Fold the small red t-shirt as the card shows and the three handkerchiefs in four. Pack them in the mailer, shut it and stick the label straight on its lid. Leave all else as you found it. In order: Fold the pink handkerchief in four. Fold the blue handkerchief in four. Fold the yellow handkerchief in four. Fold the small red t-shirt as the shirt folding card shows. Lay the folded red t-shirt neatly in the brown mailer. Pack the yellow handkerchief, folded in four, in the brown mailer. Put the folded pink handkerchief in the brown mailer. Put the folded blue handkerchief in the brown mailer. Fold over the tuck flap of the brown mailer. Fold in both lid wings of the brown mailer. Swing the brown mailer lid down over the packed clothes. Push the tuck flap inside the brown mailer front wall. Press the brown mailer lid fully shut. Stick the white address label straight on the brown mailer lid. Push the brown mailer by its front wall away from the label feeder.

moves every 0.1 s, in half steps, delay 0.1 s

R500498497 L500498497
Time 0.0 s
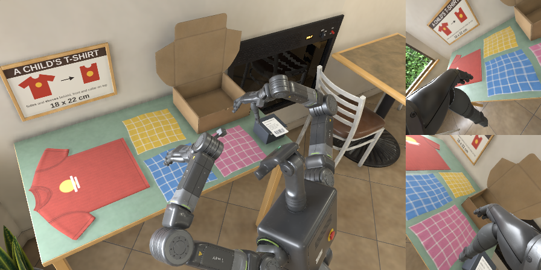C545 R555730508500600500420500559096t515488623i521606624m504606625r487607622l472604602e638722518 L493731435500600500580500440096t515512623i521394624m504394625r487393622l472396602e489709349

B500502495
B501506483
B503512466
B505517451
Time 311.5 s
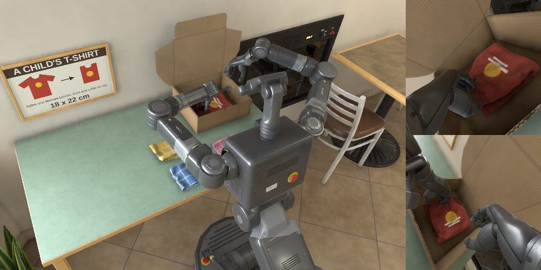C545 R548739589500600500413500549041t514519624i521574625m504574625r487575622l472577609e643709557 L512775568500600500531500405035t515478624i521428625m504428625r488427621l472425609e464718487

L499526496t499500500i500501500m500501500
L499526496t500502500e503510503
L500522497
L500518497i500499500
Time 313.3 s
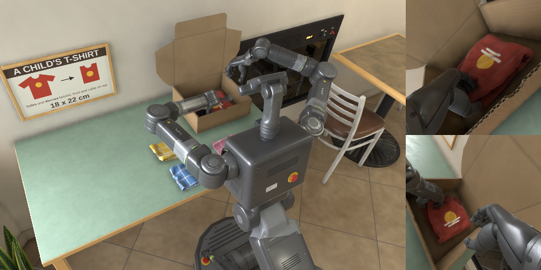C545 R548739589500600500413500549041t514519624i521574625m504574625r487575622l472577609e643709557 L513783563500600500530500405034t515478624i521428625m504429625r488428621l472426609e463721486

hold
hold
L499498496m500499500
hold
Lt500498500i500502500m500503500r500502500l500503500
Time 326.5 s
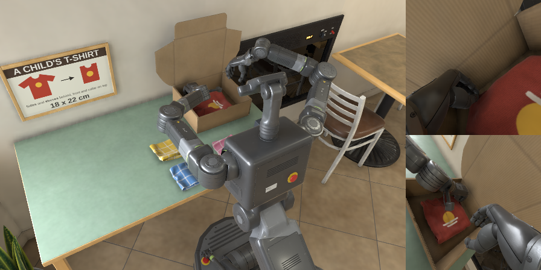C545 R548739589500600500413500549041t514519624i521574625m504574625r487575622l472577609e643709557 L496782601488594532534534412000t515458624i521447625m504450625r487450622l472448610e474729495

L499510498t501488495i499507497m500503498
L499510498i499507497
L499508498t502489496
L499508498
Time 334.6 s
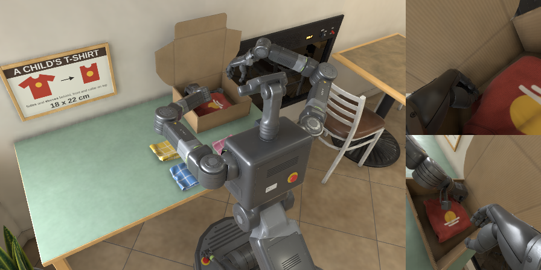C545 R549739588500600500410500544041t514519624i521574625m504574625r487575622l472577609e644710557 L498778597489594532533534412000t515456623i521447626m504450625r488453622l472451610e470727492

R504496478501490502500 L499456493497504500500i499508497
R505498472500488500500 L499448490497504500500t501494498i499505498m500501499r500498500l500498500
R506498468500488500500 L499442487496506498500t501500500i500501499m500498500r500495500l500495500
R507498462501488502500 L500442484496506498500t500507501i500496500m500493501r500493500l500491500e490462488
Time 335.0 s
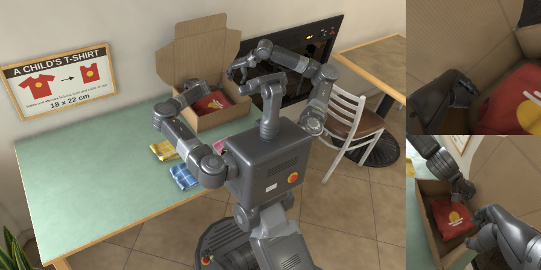C545 R550739583499600500407499537041t514519624i521574625m504574625r487575622l472577609e646711556 L498768595490595530530531410000t515456624i521447626m504450625r488451622l472449610e468721491

R507496459501486502500 L500442482496506498500t500505501i500499500m500496500l500495500
R506496458501484502500 L500444479496510498500t500507501i500496500m500494500r500493500l500494500
R506500458500482500500 L497452476496514498500t500503500i500499500m500498500r500496500l500497500
R503500455498482501500 L494454466496518498500t500505500i500496500m500495500r500495500l500495500
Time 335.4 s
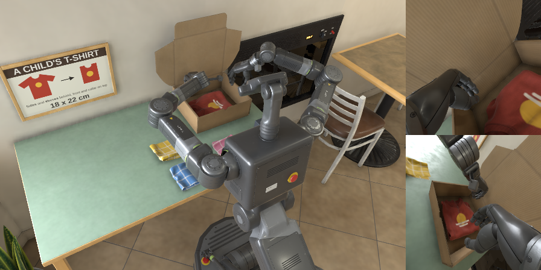C545 R552739574498600501403498526041t514519624i521574625m504574625r487575622l472577609e650712555 L498757591493596527524528407005t515463625i521443625m504443625r488443622l472441610e465714487

R502500451500480503500 L492450457496522498500t500502500i500498500m500499500r500498500l500498500
R501502446500478503500 L491452447494522500500t501504500i500495500m500496500r500496500l500495500
R500504445498478501500t501501500r500499500l500499500 L491454441494522500500t501502500i500498500m500498500r500498500l500498500e463474455
R500504445501478502500t501500500e507500496 L487462437494524500500t500504500i500496500m500495500r500496500l500496500e461480449
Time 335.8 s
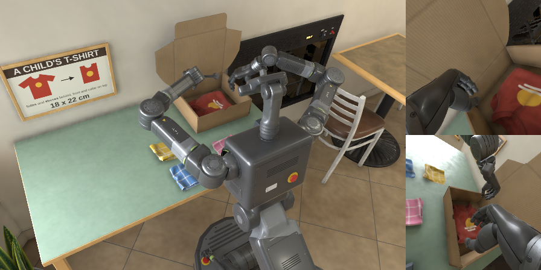C545 R552740564496600500401496511040t515519624i521574625m504574625r487575622l472577609e652713554 L497747581498597525508525404012t515467625i521439625m504440625r488439622l472437610e456709478

R500506445501478502500 L483470435494524500500t500502500i500498500m500498500r500498500l500499500e461488446
R501506446500478503500 L481478432494524500500t500504500i500496500m500496500r500496500l500496500e463494445
R499508448498478501500 L478488432494526500500t500502500i500498500m500499500r500498500l500498500e463500442
R499508448498480501500 L474498430494528500500t500504500i500496500m500497500r500497500l501496500
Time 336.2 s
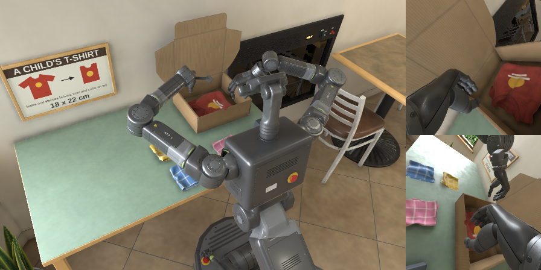C545 R552742553495600500400495494040t515519624i521574625m504574625r487575622l472576609e654714553 L493743567502598521490521403020t515470625i521436625m504436625r488435622l472433610e448707466

R498510449498482501500 L468500427496530501500t500502500i500498500l501498500
R499514448498482501500 L461504422496532501500t500503500i500497500m500496500r500497500l500497500
R499516448500482503500 L459504419496532501500m500498500
R499518448501482502500 L455506417496530501500t500503500i500497500m500497500r500497500l500497500
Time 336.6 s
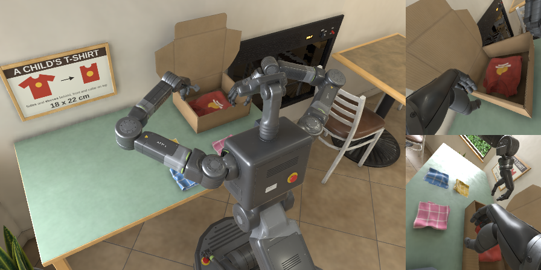C545 R552745542493600499402493481040t515519624i521574625m504574625r487575622l472576609e654715553 L485744550505598518468518407026t515473625i521433625m504432625r488432622l472430610e440712450

R499518453500482500500 L453506419496530501500i500498500m500499500
R499520456498482501500t500504500i500498500m500499500 L453510419496530501500t500503500i500497500m500497500r500497500l500497500e484520429
R499522459498482501500t500501500i500499500 L454510423494530502500m500498500
R501522462498484501500t500504500i500498500 L458510428494528502500t500503500i500498500m500497500r500498500l500497500
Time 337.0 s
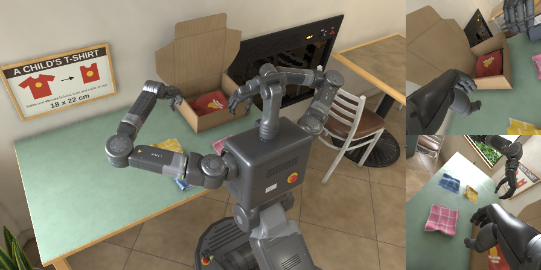C545 R551750532493600498406492468037t515521624i521573625m504574625r487575622l472576609e652717554 L475746533507599514448515416032t515476624i521429625m504430625r487429622l472427610e436717434

R502522469498484501500t500499500i500501500 L461512433496528501500
R502522475498486501500i500501500 L465512438496526501500t500502500i500498500r500498500
R501522480500488500500 L471514446497522503500m500499500
R503522482501492502500 L474518451497520503500r500499500
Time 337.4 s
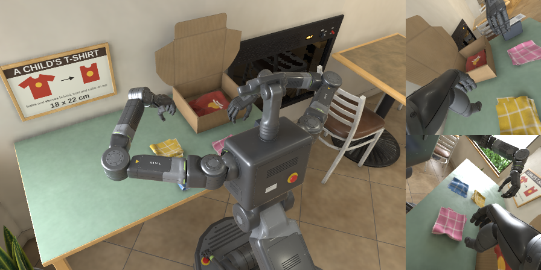C545 R551755527493600496410492458038t515520624i521574625m504574625r487575622l472576609e651719555 L468749520508599510433513427036t515478624i521427625m504428626r487427622l472425610e435721425

R503522482501494502500 L476522454498518501500t500501500l500499500
R502524485500494500500 L478528456498516501500
R501524486 L480532459498514501500
R502524487500496500500e496504501 L481534463498514501500
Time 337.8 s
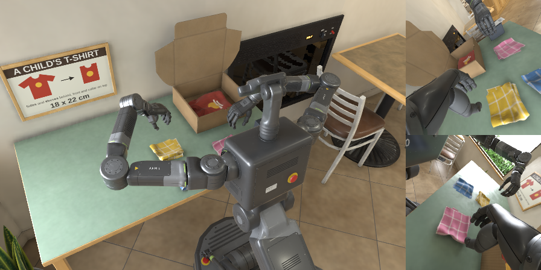C545 R551760523493600496411492454039t515520624i521574625m504574625r487575622l472576609e651722555 L463755511509599508425512435037t514479624i521427625m504427626r487427622l472425610e436724418

R501524489500494500500e500502503 L481536466498514501500m500499500
R501522492 L484536469498512501500
R502520493500496500500 L486534472498512501500
R502520493500496500500 L488534474498512501500e502502487
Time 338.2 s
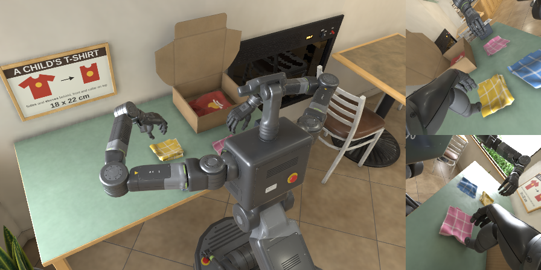C545 R551766522493600496413492451039t515520624i521574625m504574625r487575622l472576609e650723556 L459763504509599506419511443037t514479624i521427625m504426626r487427622l472425610e436726414

R503520495 L490532477498510501500t501501500i500499500r500499500
R503518497500498500500 L490528479498508501500
R503516497500496500500 L491528481498508501500
R502508499 L496516490
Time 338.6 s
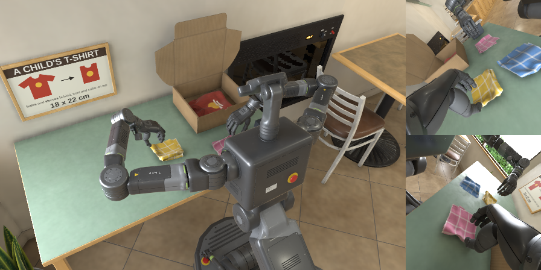C545 R552770521493600496414492449039t515520624i521574625m504574625r487575622l472576609e650725556 L456770500508600505415510448039t515480624i521426625m504426626r487426622l472425610e436727411

R502502499
L502496499
hold
hold
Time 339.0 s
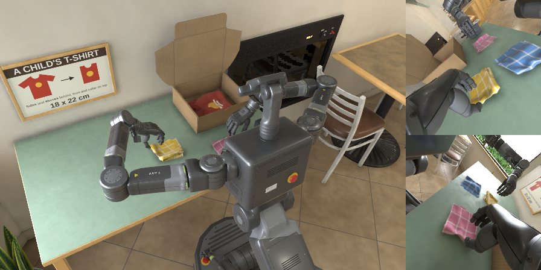C545 R552771521493600496414492449039t515520624i521574625m504574625r487575622l472576609e649725556 L456771499508600505415509449039t515480624i521426625m504426626r487426622l472425610e437727411

hold
R503500500 L503498500
L504496502
hold
R503498500
hold
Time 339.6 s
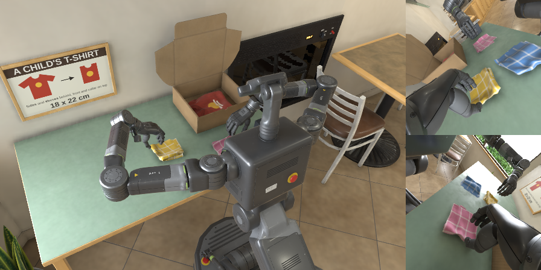C545 R552771521493600496414492449039t515520624i521574625m504574625r487575622l472576609e650725556 L456771499508600505415509449039t515480624i521426625m504426626r487426622l472425610e436727412

hold
R503510497 L503510497
R504522499 L505522496501502502500
R504532499500500503500 L505532496
R503536497 L505536496
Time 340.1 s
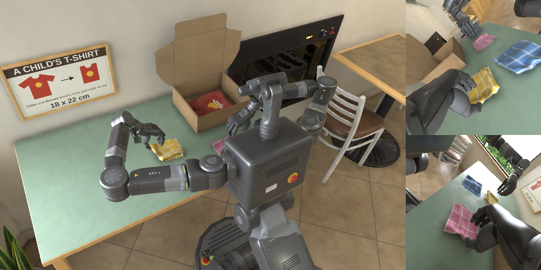C545 R552774521493600496414492449039t515520624i521574625m504574625r487575622l472576609e651727555 L456774499508600505414509450039t515480624i521426625m504426626r487426622l472425610e437728411

R502538496 L506538498498500501500
R502538496 L506536498
R500532497 L507532499
R499526496 L507526499
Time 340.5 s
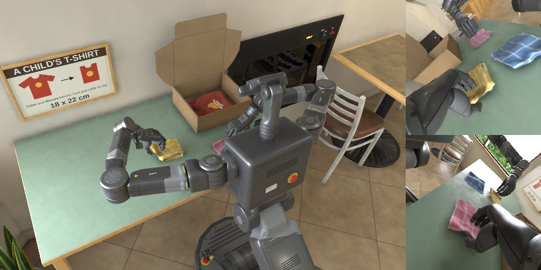C545 R552783521492600495414491449039t515520624i521574625m504574625r487575622l472576609e650731555 L457783499507600504414508450039t515480624i521426625m504426626r487426622l472425610e437730411

R499514496 L504514499
hold
hold
hold
hold
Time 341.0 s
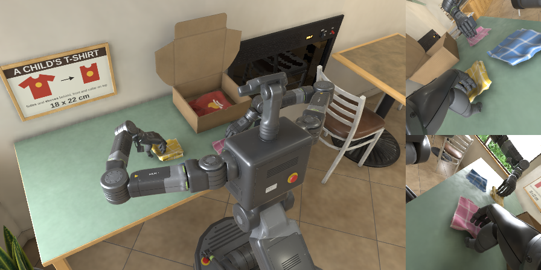C545 R552785520492600495414491449039t515520624i521574625m504574625r487575622l472576609e650732555 L458785499507600504414508450039t515480624i521426625m504426626r487426622l472425610e437731412

R502500499 L503500500
R502502499 L503502500
R502504499 L502504499
hold
R502504499 L502502499t499500500
Lt499500500
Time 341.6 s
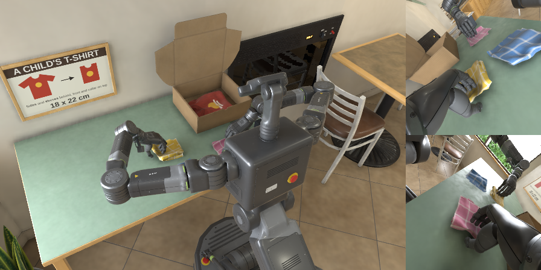C545 R552786520492600496414491449039t515520624i521574625m504574625r487575622l472576609e650732555 L458786499507600504414508450039t515480624i521426625m504426626r487426622l472425610e437731412

Rt500499501
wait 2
Rt500504500i500496500m500495500r500495500l500494500 Lt500495500i500505500m500506500r500505500l500503500
R503502500t500505500
Ri500496500m500495500r500495500l500494500 Li500505500m500506500r500506500l500504500
R500502500t500505500i500496500m500495500r500495500l500495500 Lt500495500i500506500m500506500r500506500l500504500
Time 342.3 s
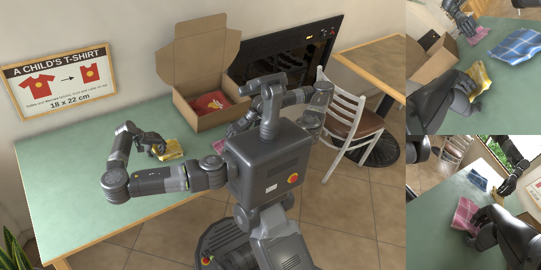C545 R552786520493600496414491449032t515522625i521571625m504569625r487570621l472571609e650732555 L458786499507600504414508450031t515478624i521431626m504432626r487430622l472427610e437731412

Rt500505500i500496500m500495500r500495500l500495500 Li500505500m500506500r500506500l500504500
Rt500505500i500496500m500495500r500495500l501495500 Lt500495500i500506500m500506500r500506500l500505500
Rt500506500i500496500m500495500r500495500l501495500 Lt500495500i500506500m500506500r500506500l500505500
Rt500506500i500496500m500495500r500495500l500495500 Lt500495500i500506500m500506500r500506500l500506500
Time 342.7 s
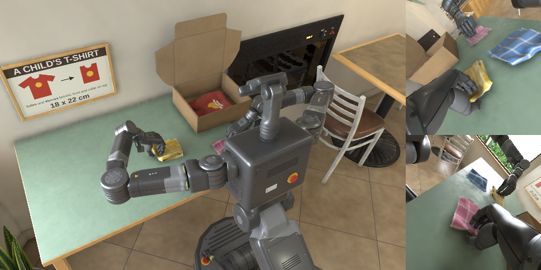C545 R552786520492600496414491449023t515526625i521566625m504563625r487564622l472565609e650732555 L458786499507600504414508450021t515474625i521437626m504439626r487438622l472433610e437731412

Rt500506500i500496500m500495500r500495500l500496500 Lt500494500i500506500m500506500r500506500l500506499
Rt500506499i500496500m500495500r500495500l500496500 Lt500494500i500506500m500506500r500506500l500506499
Rt500507499i500496500m500495500r500495500l500495500 Lt500494500i500506500m500506500r500506500l500506500
Ri500495500m500495500r500495500 L502502499t500494499i500507499m500506499r500506500
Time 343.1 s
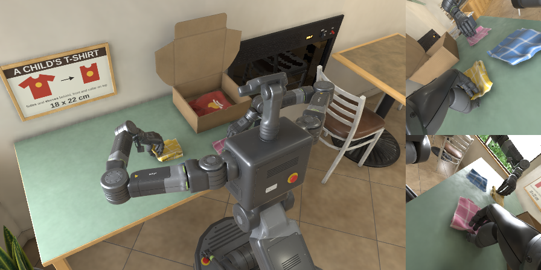C545 R552786520492600496414491449011t515533624i521561625m504557625r487558622l472559609e650732555 L458786499507600504414508450008t515469625i521444626m504446626r487445622l472440609e437731412

Rt500504500i500495500m500495500r500495500l500495500 Lt500493499i500507499m500507499r500506500l501505500
R502502499t500504500i500495500m500494500r500495500l500495500 Lt500493499i500507498r500505499l501506500
Rt500504500i500495500m500494500r500494500l500495500 Lt500496499i499503499m500501499l500507500
Rt500505500i500495500m500495500r501495500l500495500 L502504499t501489497i499506498m501503498
